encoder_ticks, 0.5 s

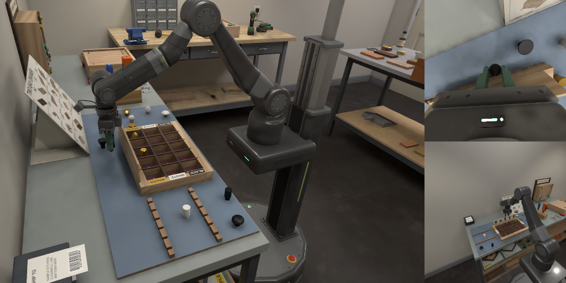R joints 1 52 65 0 63 15, 668 -78 64, 0 0 -100, -28 -96 0, 27. Torso joints 476. Base. Camera 781 896 660, -40 -75 -52, -90 44 6
2062,2644,2785,2049,2762,2217,27,476,0,0,2048

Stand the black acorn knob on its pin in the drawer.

2070,2536,2780,2049,2875,2192,0,476,0,0,2048
